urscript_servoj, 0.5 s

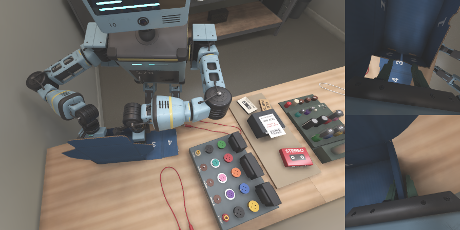R joints 101 58 -82 124 54 -81 60, 505 -255 24, 44 -3 -90, 11 -99 8, 19. L joints 121 10 -90 94 94 -90 2, 463 -19 90, 1 0 -100, -99 -16 -1, 48. Torso joints 399. Base. Camera 744 155 795, -50 -6 -86, -6 100 -3
servoj([1.7583, 1.0088, -1.4312, 2.1654, 0.9501, -1.4089, 1.0504]) # right
rq_move(212) # right
servoj([2.1201, 0.1817, -1.5739, 1.6368, 1.6341, -1.5742, 0.0427]) # left
rq_move(143) # left
set_torso([0.399])
set_base([0.000, 0.000, 0.0000])

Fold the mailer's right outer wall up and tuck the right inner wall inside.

servoj([1.7545, 1.0535, -1.4503, 2.1737, 0.9609, -1.2855, 1.0381]) # right
rq_move(255) # right
servoj([2.1316, 0.3296, -1.5650, 1.8543, 1.5647, -1.5323, 0.4365]) # left
rq_move(255) # left
set_base([0.000, 0.000, 0.0001])
